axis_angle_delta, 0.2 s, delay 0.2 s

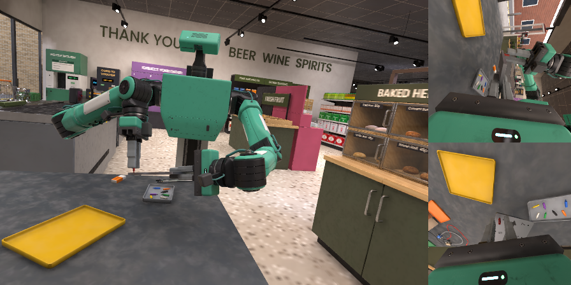R 663 -129 137, 32 12 -94, -94 9 -31, 20. L 692 -12 132, -46 -85 -25, -31 -11 94, 6. Camera 1326 49 343, -98 5 -18, 3 99 11

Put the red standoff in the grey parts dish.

right position: 0.0 0.1 -0.1; rotation: 0.32 0.12 -0.94 17.2; gripper: 0.0
left position: 0.0 0.0 0.0; rotation: -0.89 0.45 -0.01 0.3; gripper: 0.0
